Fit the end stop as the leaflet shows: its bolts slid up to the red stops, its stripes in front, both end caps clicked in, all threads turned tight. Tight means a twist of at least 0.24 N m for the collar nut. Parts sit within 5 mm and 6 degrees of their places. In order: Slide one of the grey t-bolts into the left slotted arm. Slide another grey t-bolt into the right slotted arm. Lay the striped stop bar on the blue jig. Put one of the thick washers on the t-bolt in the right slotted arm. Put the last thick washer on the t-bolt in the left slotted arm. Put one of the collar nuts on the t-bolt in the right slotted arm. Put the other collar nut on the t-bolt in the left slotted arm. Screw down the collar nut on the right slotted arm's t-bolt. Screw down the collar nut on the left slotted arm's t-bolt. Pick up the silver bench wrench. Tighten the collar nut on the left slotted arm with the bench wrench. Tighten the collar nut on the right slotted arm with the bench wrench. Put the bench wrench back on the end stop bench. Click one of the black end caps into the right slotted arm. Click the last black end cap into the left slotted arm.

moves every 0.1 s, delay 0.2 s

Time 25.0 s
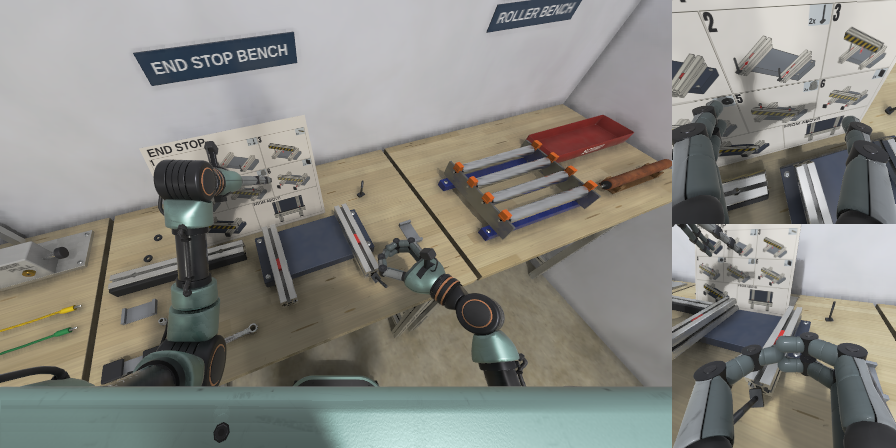C554 R533629333440528574577496564000t500493627i512501627m488501627e580621211 L436615367498572569600496508126t500575645i512426647m488426647e435624265 E500554

R500496499t500506496i500496499m500496499
hold
Rt500506496m500497499
Rt500503499i500500501m500500501
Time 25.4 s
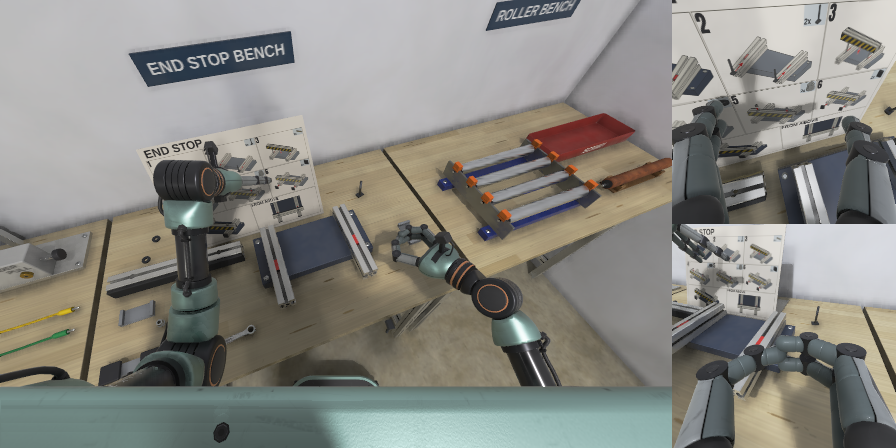C554 R536627335440528575577496563000t500494628i512501628m488500628e586620213 L436615367498572570600495508126t500575645i512426647m488426647e435624265 E500554

Rt500500501i500502502m500502502
Ri500503502m500503502
Ri500502501m500502501
Ri500500501m500501501
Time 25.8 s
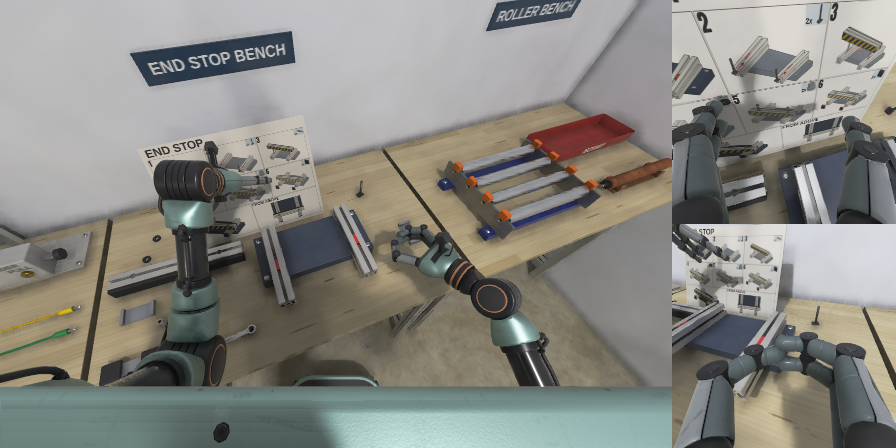C554 R536627335440528575578496563000t500493629i512502629m488502629e586620213 L436615367498572569600496508126t500575645i512426647m488426647e435624265 E500554

Rt500501499
hold
hold
hold
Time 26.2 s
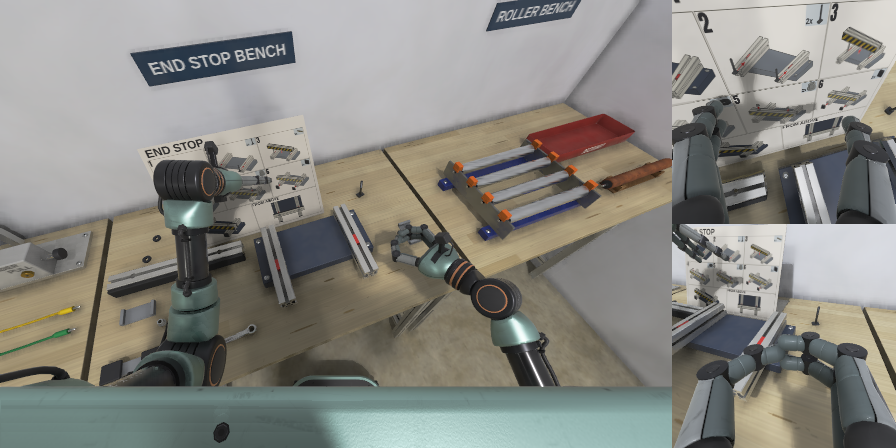C554 R536627335440528575578496563000t500493629i512502630m488503630e586620213 L436615367498572570600496508126t500575645i512426647m488426647e435624265 E500554

hold
hold
hold
hold
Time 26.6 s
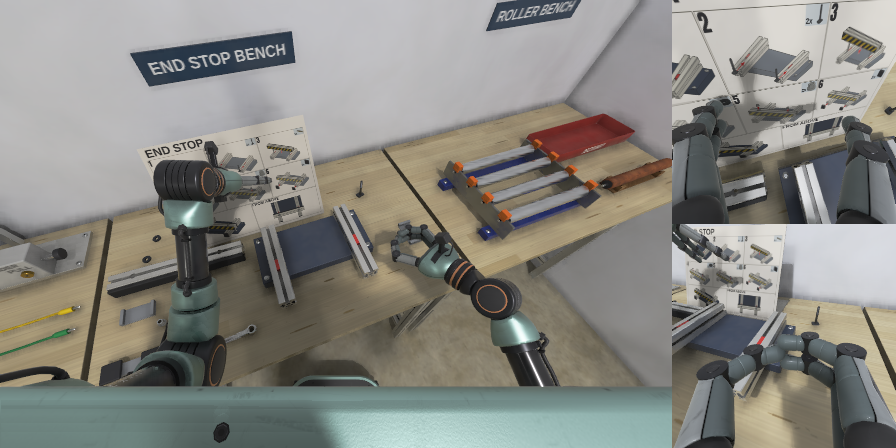C554 R536627335440528575578496563000t500493629i512502630m488503630e586620213 L436615367498572570600496508126t500575645i512426647m488426647e435624265 E500554

hold
hold
hold
hold
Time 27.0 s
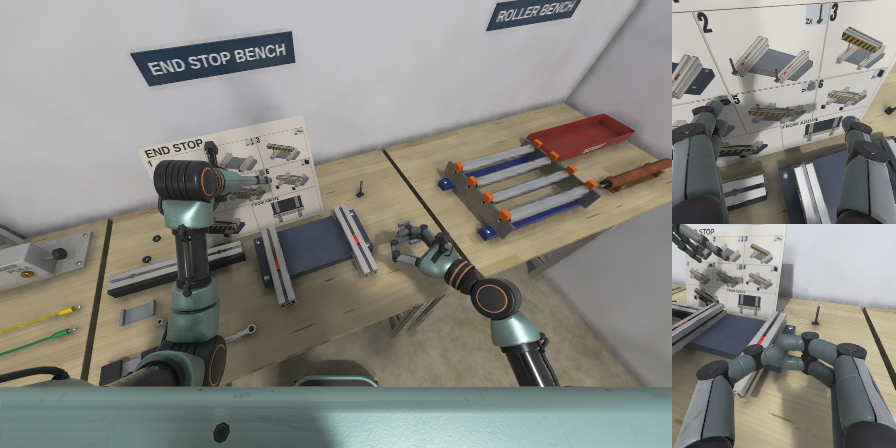C554 R536627335440528575578496563000t500493629i512502630m488503630e586620213 L436615367498572570600496508126t500575645i512426647m488426647e435624265 E500554

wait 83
Rt500497503i500504503m500503503
Rt500482513i500520515m500521515
Rt500460520i500543521m500545521
Rt500440513i500556516m500560514
Rt500449504i500552504m500551504
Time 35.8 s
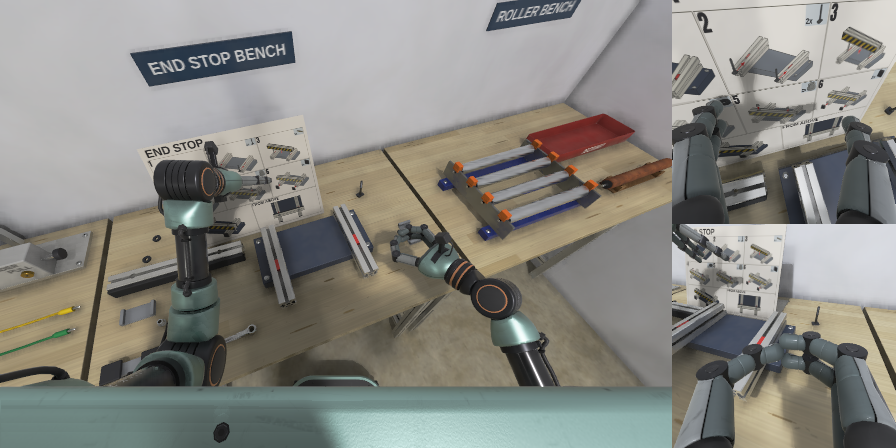C554 R536627335440528575578496563026t500477642i512519644m488521644e586620213 L436615367498572570600496508126t500575645i512426647m488426647e435624265 E500554

Ri500534496m500531496
Ri500518495m500515496
Rt500495498
Rt500498499
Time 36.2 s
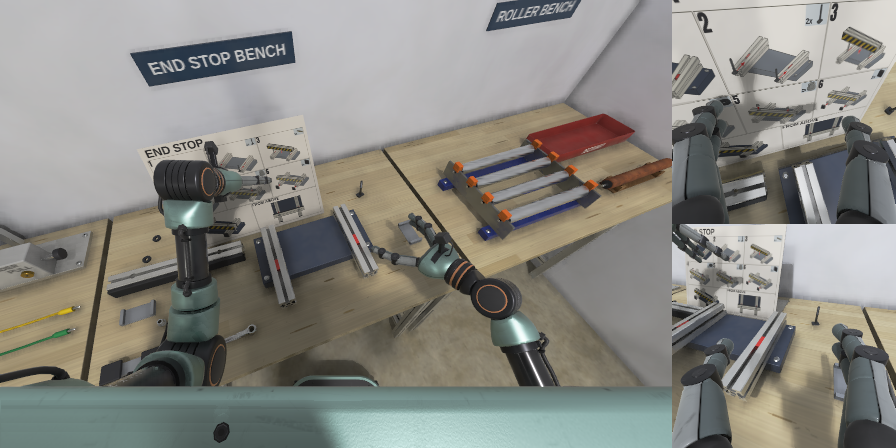C554 R536627335440528575578496563124t500428647i512569649m488569648e586620213 L436615367498572570600496508126t500575645i512426647m488426647e435624265 E500554

B495502500
B484507501
B470514502
B458519502
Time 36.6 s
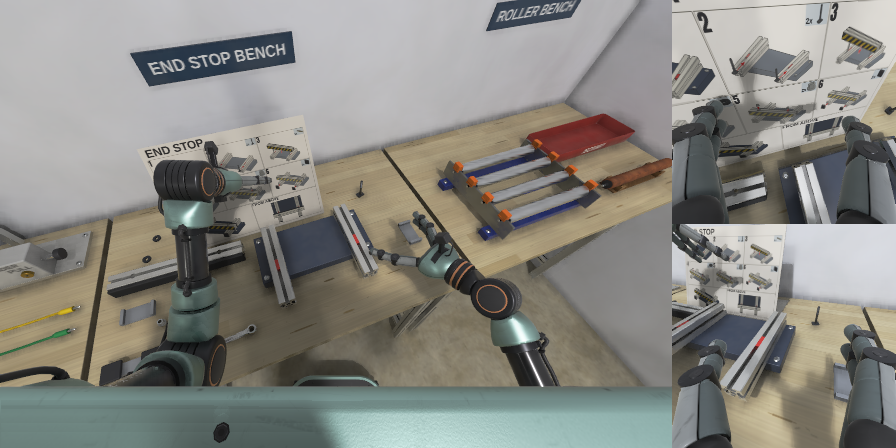C554 R536628334440528575577496563126t500425645i512573647m488573647e585620211 L435616367498572569600496508126t500575645i512426647m488426647e434624263 E500554

B449523502
B445525503
B447524503
B451522502
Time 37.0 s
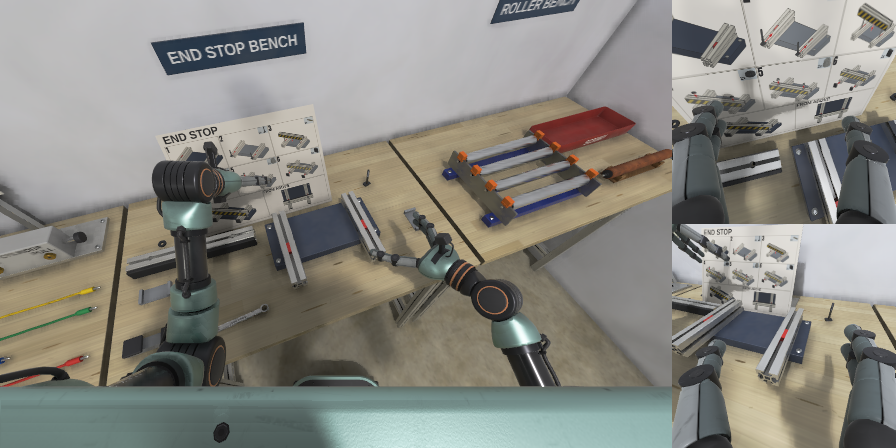C554 R536627334440528575577496563126t500425645i512574647m488573647e585620210 L436615367498572570600496508126t500575645i512426647m488426647e434624262 E500554

B462517501
B477511501
hold
hold
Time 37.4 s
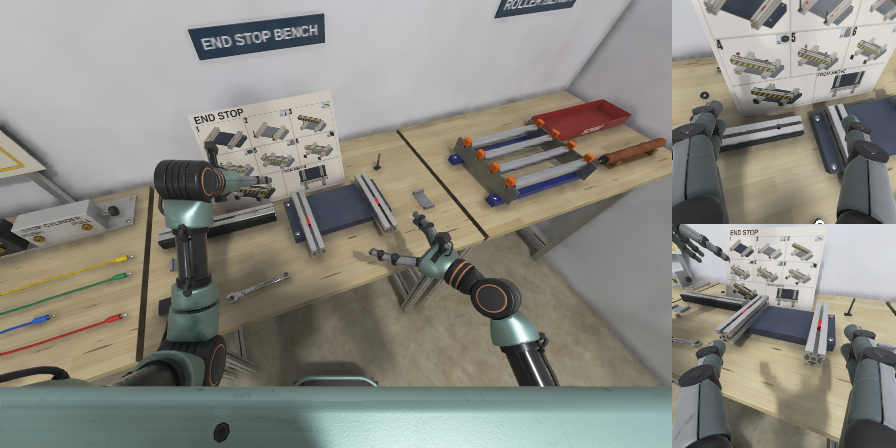C554 R536627336440528575578495563126t500425645i512574647m488573647e586620214 L436615368498572570600495508126t500575645i512426647m488426647e436624266 E500554

hold
hold
hold
hold
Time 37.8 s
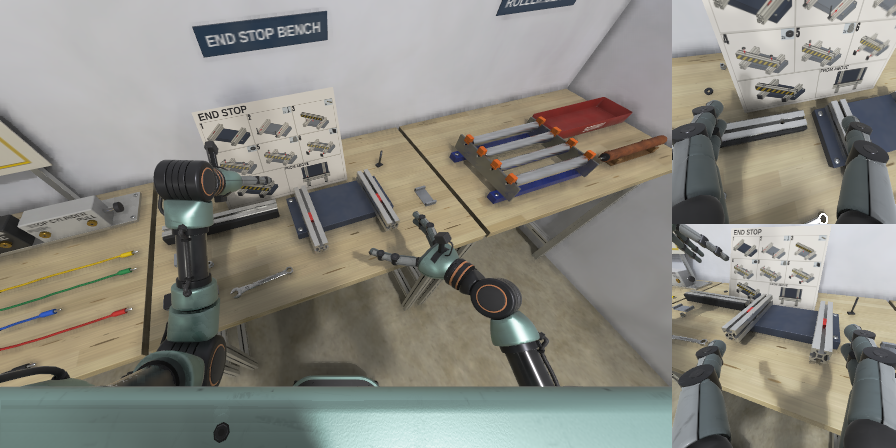C554 R536627334440528575578496563126t500425645i512574647m488573647e585620212 L436616367498572569600496508126t500575645i512426647m488426647e435624264 E500554

hold
hold
hold
hold
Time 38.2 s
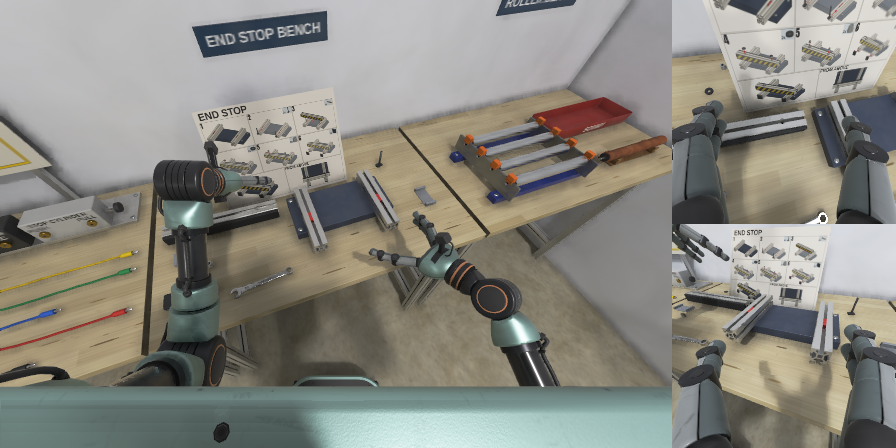C554 R536627335440528575577496563126t500425645i512574647m488573647e586620214 L436615367498572570600495508126t500575645i512426647m488426647e435624266 E500554

hold
hold
hold
hold
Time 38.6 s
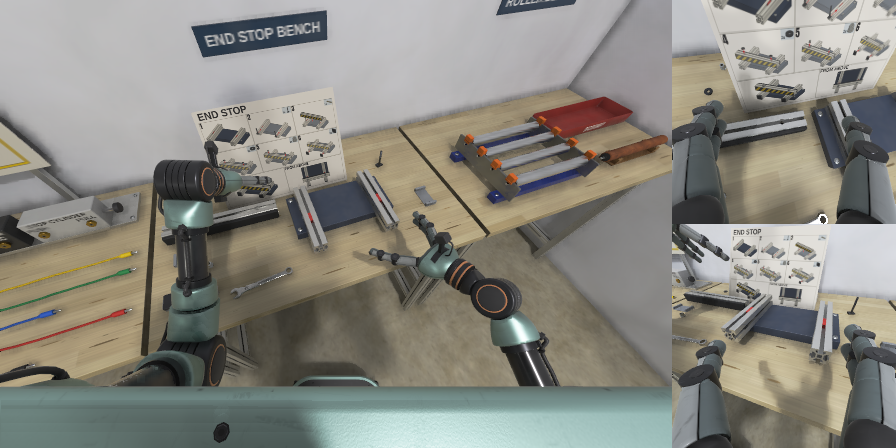C554 R536627335440528575578496563126t500425645i512574647m488573647e586620213 L436615367498572570600496508126t500575645i512426647m488426647e435624265 E500554

hold
hold
R499500499503500497500t500509500i500492500m500491500
R499501500506499492500t500512500i500488500m500488500
R498502501511498485500t500512500i500488500m500488500
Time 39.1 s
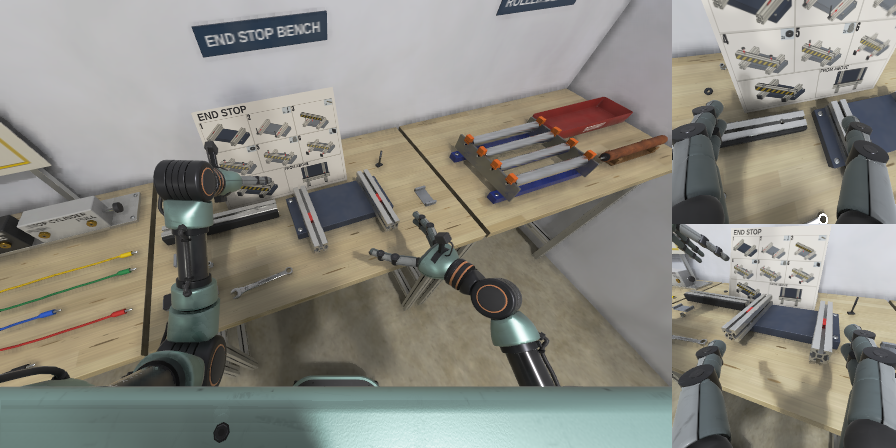C554 R536627335441528575577494563126t500426646i512572647m488572647e585620213 L436615367498572570600496508126t500575645i512426647m488426647e435624265 E500554

R497504503516497479500t500509500i500489500m500489500
R496506503521496474500t500507500i500490500m500490500
R496506504523495470500t500506500i500496500m500496500
R496507504524495468500t500506500i500496500m500496500
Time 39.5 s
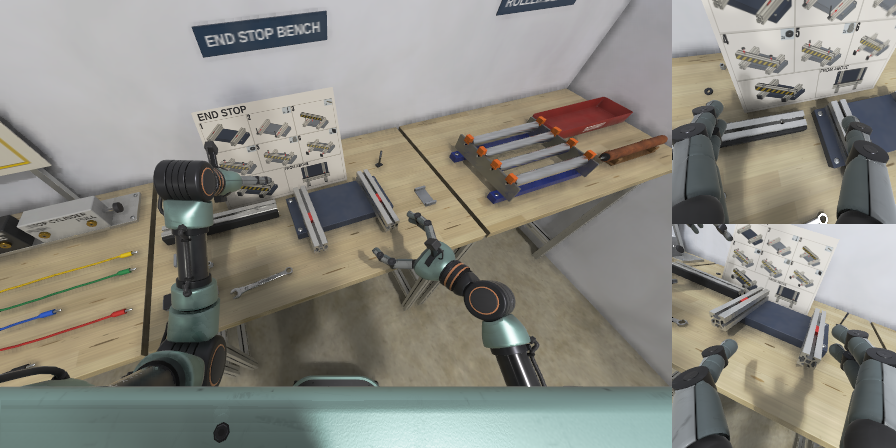C554 R535629336445527579569460561099t500440646i512557647m488556647e577622211 L436615367498572570600496508126t500575645i512426647m488426647e435624265 E500554

R497507503524495469500t500497500i500499500
R497507503524495469500t500502501i500493500m500493500
R497507503524496469500t500502500i500498500m500498500
R498507502524496469500m500498500
